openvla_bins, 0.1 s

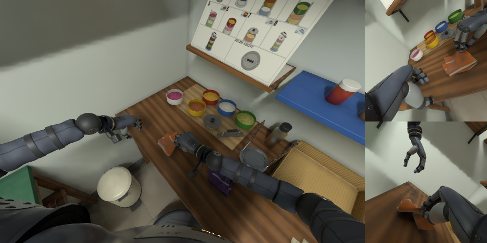R -28 109 711, -44 15 88, -57 -81 -15, 0, tips 15 38 124, 21 51 126, 4 51 126, -12 47 122, -27 49 109. L -229 51 675, 5 56 83, -58 69 -43, 40, tips 15 -20 125, 21 -75 125, 4 -75 125, -13 -75 122, -28 -77 109. Base. Head 8 52. Camera 697, 0 -62 -79

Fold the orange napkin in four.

132 134 129 128 128 128 0 128 128 128 128 128 128 128 128 128 128 128 128 128 128 128 128 128 128 128 128 128 107 128 128 128 128 128 128 128 128 128 128 128 128 128 128 128 128 128 128 128 128
